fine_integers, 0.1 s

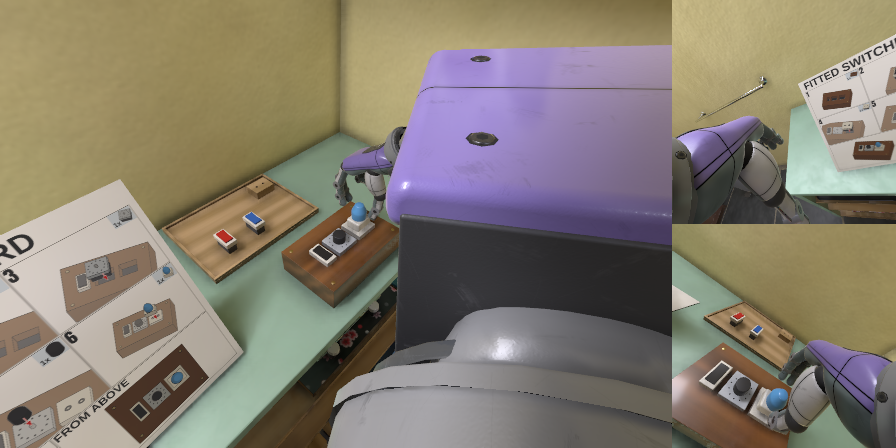R 219 -533 109, 4 0 -100, 91 -42 3, 47, tips 15 16 124, 23 78 126, 6 78 125, -10 40 66. L 420 192 266, 0 0 -100, -100 0 0, 96, tips 15 12 123, 21 -106 124, 4 -106 125, -13 -107 122. Base. Head -73 44. Camera 122 -79 502, 21 -69 -69, -95 -30 0
21870,-53253,10913,26248,16845,426,4731,1451,1574,12427,2342,7808,12569,606,7802,12507,-1003,4043,6582,42045,19245,26557,22214,-22213,-1,9600,1510,1204,12307,2107,-10569,12422,401,-10623,12529,-1250,-10690,12155,0,0,0,-12694,7613

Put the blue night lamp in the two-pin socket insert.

21870,-53251,15913,26262,16857,429,7500,1451,-26,12427,2342,9408,12569,606,9402,12507,-1001,4035,6553,42037,19257,26537,22210,-22216,-1,9600,1509,1204,12307,2107,-10569,12422,401,-10623,12529,-1250,-10690,12154,-8,4,-2,-12672,7606
